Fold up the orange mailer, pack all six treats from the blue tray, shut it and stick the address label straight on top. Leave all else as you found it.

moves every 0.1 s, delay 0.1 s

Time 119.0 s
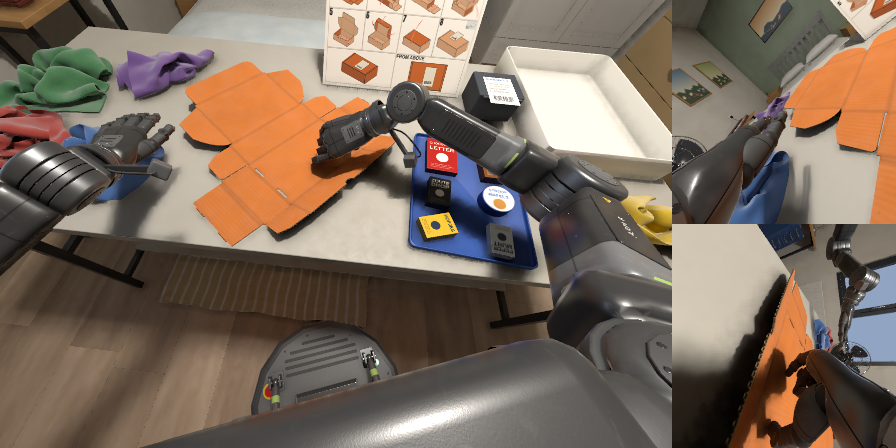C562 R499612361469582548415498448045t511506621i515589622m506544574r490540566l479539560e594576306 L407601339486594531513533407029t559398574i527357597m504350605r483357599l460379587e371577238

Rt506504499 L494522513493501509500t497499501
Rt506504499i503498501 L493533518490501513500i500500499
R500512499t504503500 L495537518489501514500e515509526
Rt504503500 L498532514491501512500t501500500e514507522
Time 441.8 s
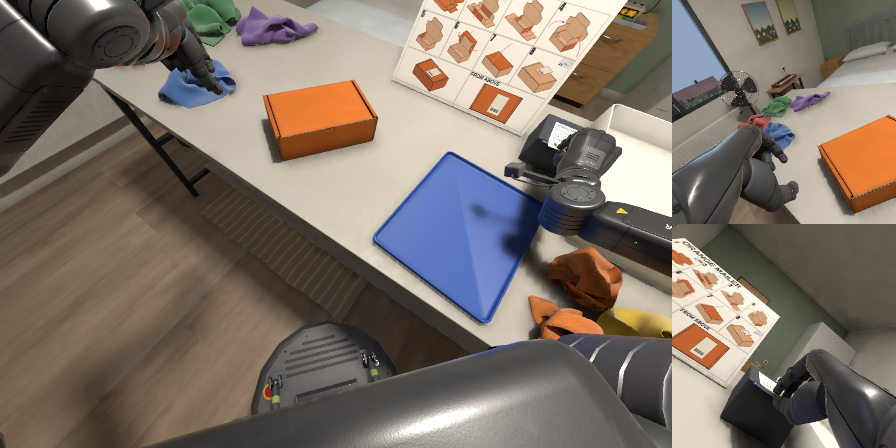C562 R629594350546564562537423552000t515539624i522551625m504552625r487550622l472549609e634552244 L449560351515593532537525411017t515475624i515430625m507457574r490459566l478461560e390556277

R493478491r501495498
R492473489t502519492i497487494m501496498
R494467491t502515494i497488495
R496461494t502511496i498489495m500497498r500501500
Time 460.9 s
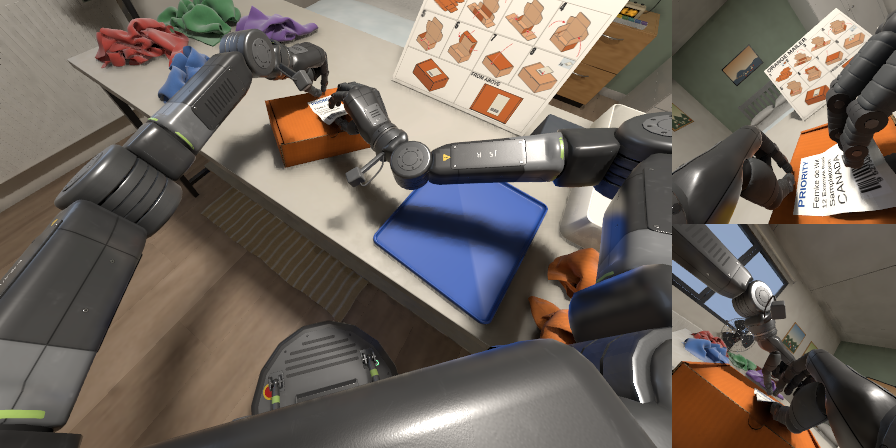C562 R502588368456557569469418548018t515529624i521562626m503562626r487563621l472564609e603554304 L493593396526591532442541429000t515464621i517449624m506456565r490458558l479459552e433565294

Lt502484495i503517492m500499499r500500499l500500499
Lt501491497i502510495m500500497r500499497l500499498
Rt500499501 Lt501500500i501501499m500500497
Lt500506501i498496501m500499498l500499498
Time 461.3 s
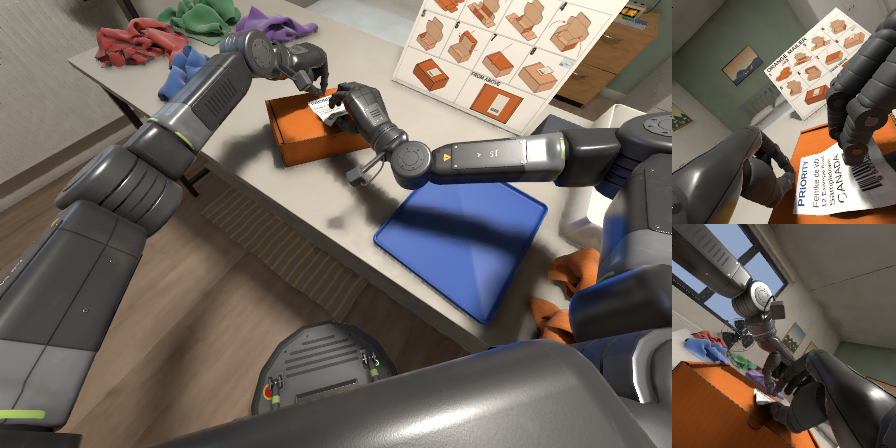C562 R502588368456557569469418548018t515529624i521562626m503562626r487563621l472564609e603554304 L492593396526591531442541429000t515462621i522454623m506456564r490458557l478459552e433565294

Lm500500501r500500501l500500501
Rt499500500 Li498498501m500500503r500501502l501501502
Lt501497500i501507498m500501504r500501503l501501503
Rt499500499 Lt502488497i503515493
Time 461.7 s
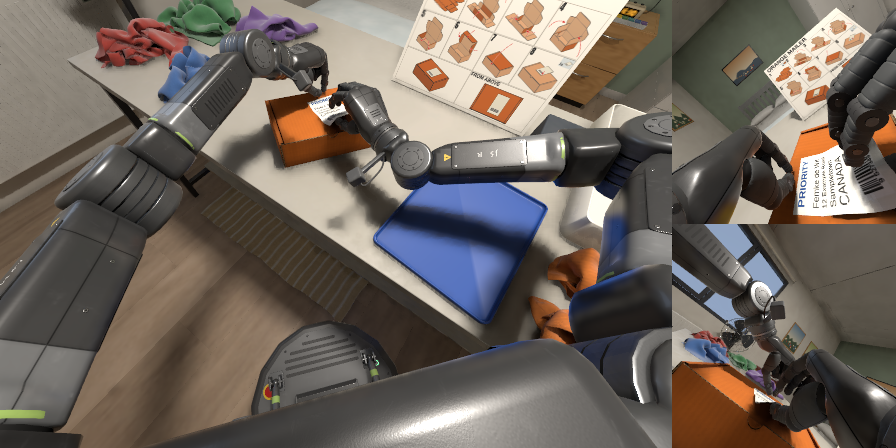C562 R502588368456557569469418548019t515528625i521562626m503562626r487563621l472564609e603554304 L493593396526591532442541429000t515464621i518449625m506455565r490458558l478459553e433565294

Lt502485495i503518491m500500499r499499499l500499499
Lt501490496i502511494m500500497r499499497
Lt500499499i501502499l500499498
Rt499499500 Lt500506501i499496501m500500497r500499498l500499498
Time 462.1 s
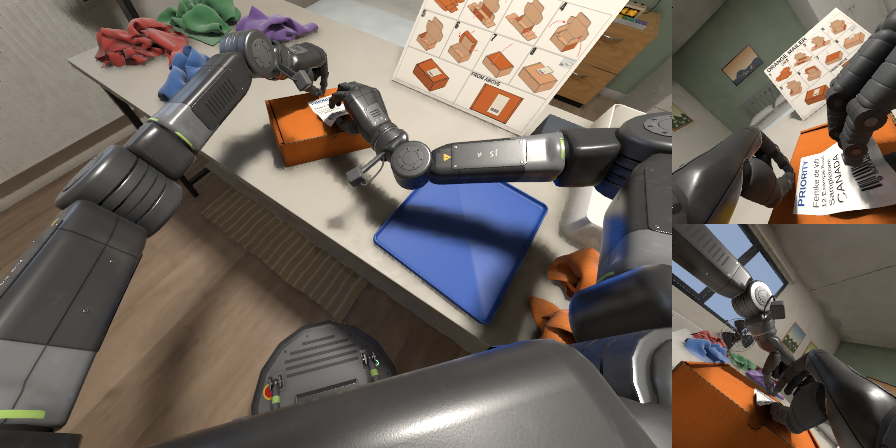C562 R502588368456557569469418548019t515528624i521562626m503562626r487563621l472564609e603554304 L492593396526591531442541429000t515462621i521454623m506456564r490457557l478458552e433565294

Li496495502m500499500r500500501l501500500
Lm500500502r500501502l501501502
Lt501497500i501507498m500500504r500501503l501502503
Rt500501500 Lt502488497i503516493
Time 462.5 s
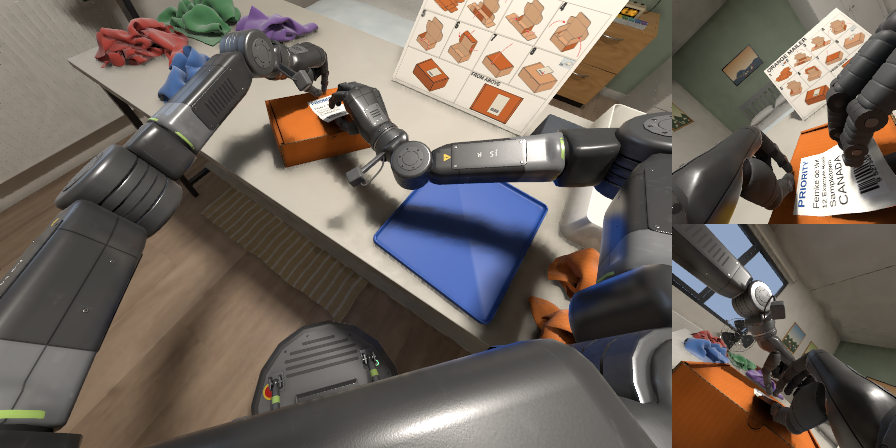C562 R502588368456557569469418548019t515528624i521562626m503562626r487563621l472564609e603554304 L493593396526591532442541429000t515464621i518448625m506455564r490458557l479458552e433565294

Rt500503500 Lt502485495i503518490m500500499r500500499l500500499
Rt501504500 Lt501489496i503512494m500500497r500499497
Lt501498500i502503499l500499498
Lt500506502i500496502m500500497r500499498l500499498
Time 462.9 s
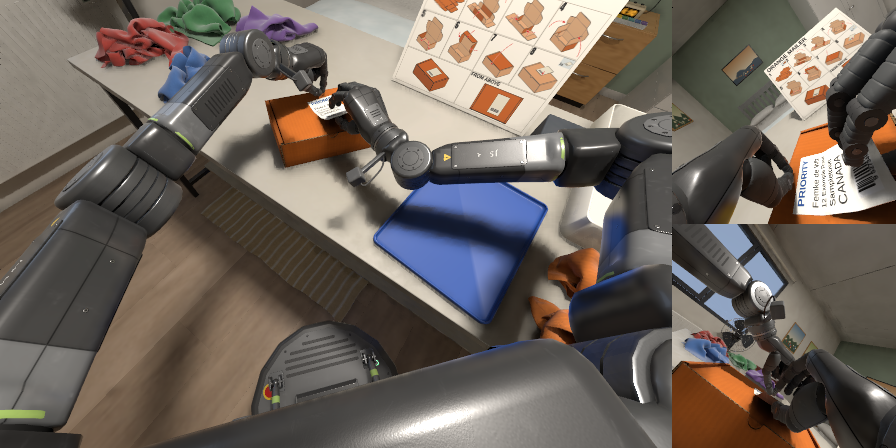C562 R502588368456557569469418548016t515531624i521562626m503562626r487563621l472564609e603554304 L493593396526591531442541429000t514462621i517453623m506456564r490458557l478459552e433565294

Lt500506501m500500501r500499500l500499500
Lm500500503r500501502l501500502
R498498499500501500500 Lt501497499i501507497m500500504r500501503l501501503
R496498499500503500500 Lt502488496i503516492m500500502r500501502l501501502
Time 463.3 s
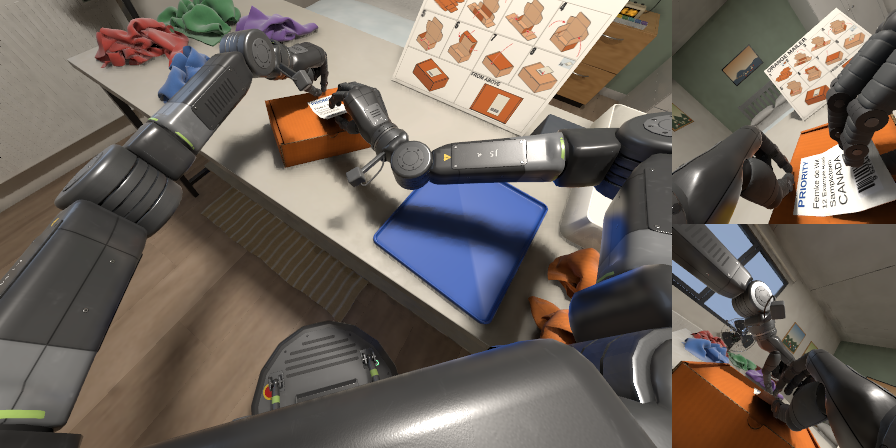C562 R502588368456557569469418548015t515532624i521562626m503562626r487563621l472564609e603554304 L493593396526591532442541429000t514464621i518449625m506456565r490458558l478459552e433565294

R495498499500505500500 Lt502484495i503518491m500500499r500500499l500500499
R495499499500505500500 Lt502491497i503510495m500500497r500499497
R494499499500505500500 Lt501501500i501501500l500499498
R494499498500506500500 Lt500506501i498497501m500499498l500499498
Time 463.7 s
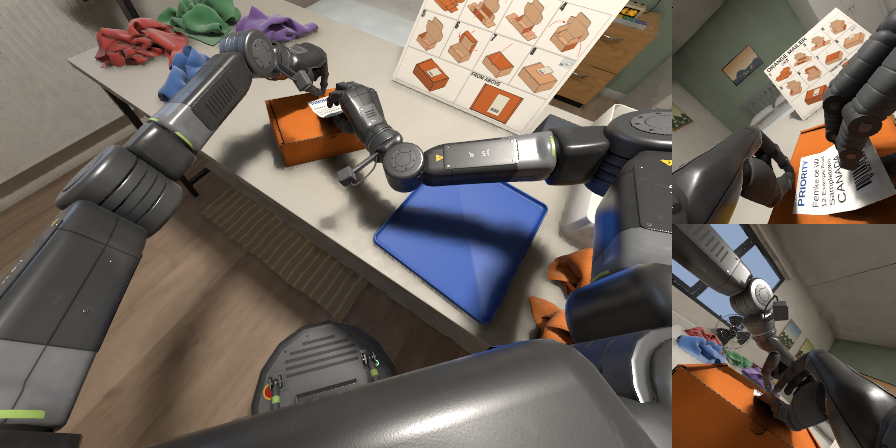C562 R501588368459557571472418550015t515532624i521562626m503562626r487563621l472564609e600555306 L492593396526591531442541429000t514462621i519453624m506456565r490458557l478459552e433565294

R494499498500506500500 Li495496501m500500501r500500501l501500500
R494499498500505500500 Lt500503501i498500500m500500503r500501503l501501502
R495499499500504500500 Lt501493499i501510496l501501503
R497499499501503499500 Lt502485495i503518491m500500501r500500501l500500501
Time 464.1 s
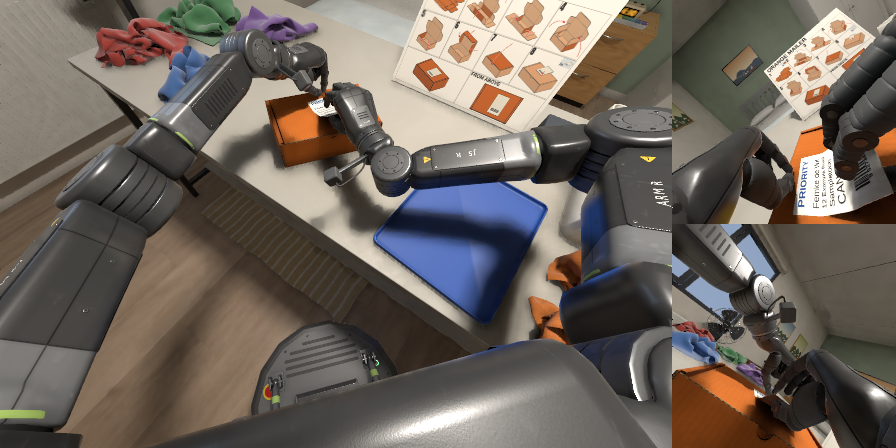C562 R499588368465557574477418553015t515532624i521562626m503562626r487563621l472564609e596556308 L493593396526591532442541429000t515464621i518451625m506456565r490458558l479459553e433565294

Li503517491m500500499r500499498l500500499
R500499499500500500500 Lt501492497i502510495m500500497l500499498
Lt501501500i501500500r500499497l500499498
Lt501506501i500496501m500499498
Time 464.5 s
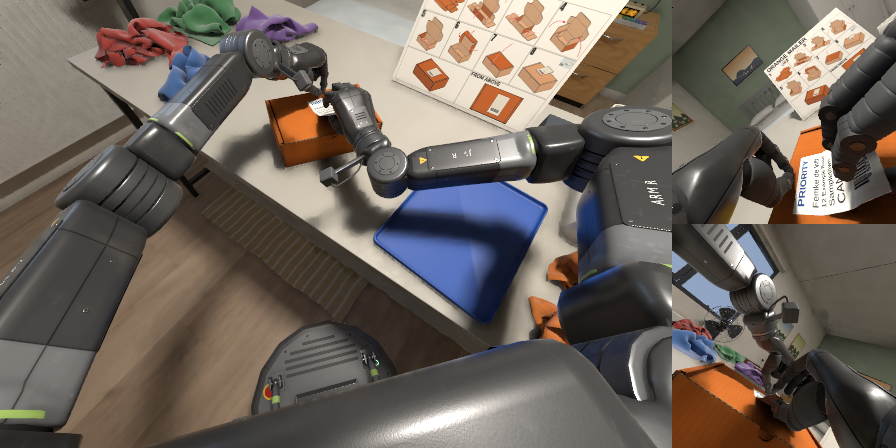C562 R499588368467557575477418553015t515532624i521562626m503562626r487563621l472564609e595556309 L493593396526591531442541429000t514462621i520453624m506455564r490457557l478459552e433565294

Li498496501m500500501r500500501l500500501
Lt500502501i499501500m500501503r500501503l501501502
Lt501493498i501511495l501501502
Lt502485495i503519491m500500501r499500501
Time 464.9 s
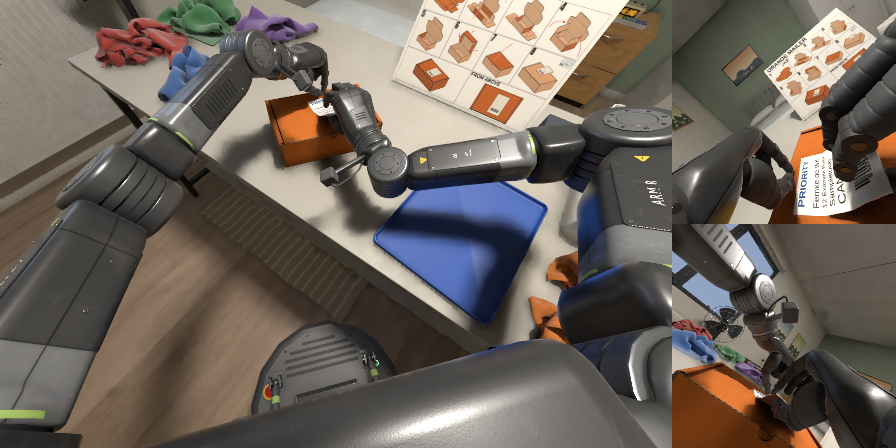C562 R499588368467557575477418553015t515532624i521562626m503562626r487563621l472564609e595556309 L493593396526591532442541429000t515464621i518450625m506456564r490457558l478459552e433565294

Lm500499499r499500499l500500499
Lt501494498i501507497m500500497r500499497l500500498
Lt501504501i500497501m500500497
Lt501506501i500496501m500500499l500499499
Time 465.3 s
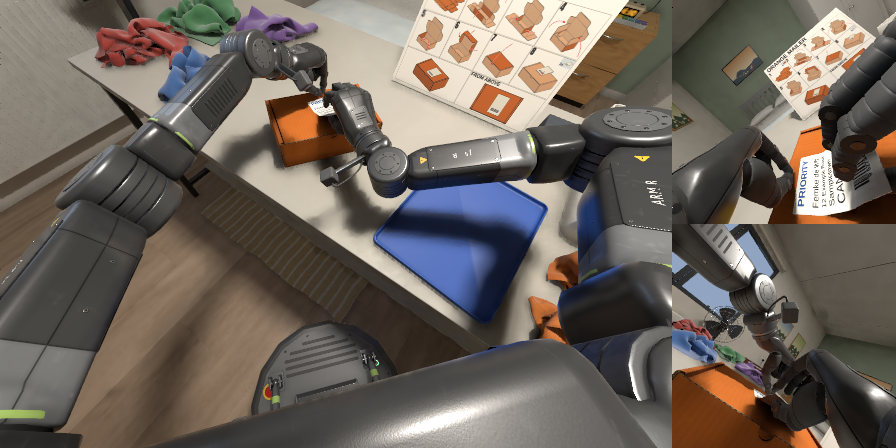C562 R499588368467557575477418553015t515532624i521562626m503562626r487563621l472564609e595556309 L493593396526591531442541429000t514462621i518453624m506456564r490457557l478459552e433565294

Lm500500502r500501501l500500501
Lt501500500i501504499m500500504r500501503l501501503
Lt502490497i503513494m500500503l501501502
Lt502485495i503518491m500499500r499500500l501500500
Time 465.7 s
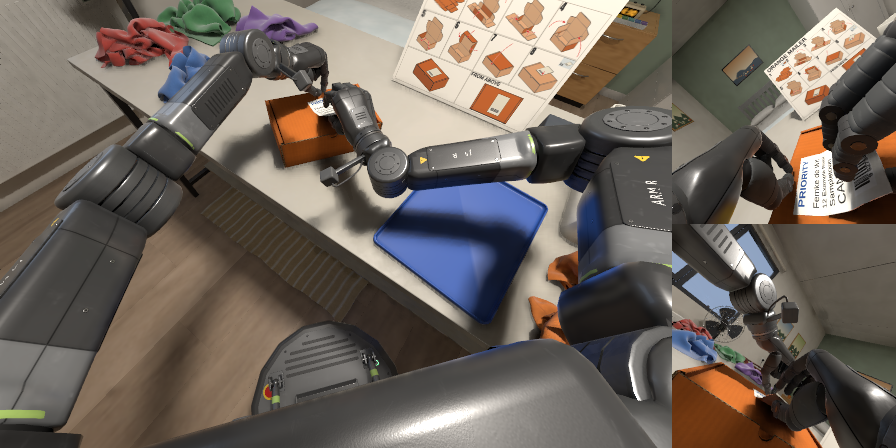C562 R499588368467557575477418553015t515532624i521562626m503562626r487563621l472564609e595556309 L493593396526591531442541429000t514464621i519452624m506456566r490458558l479460553e433565294

Li500514493m500500498r499499498l500499498
Lt501497499i496502499m500500497
Lt503506502i500496502m500500497r500499498l500499498
Lt503507502i500496502m500500499l500500499
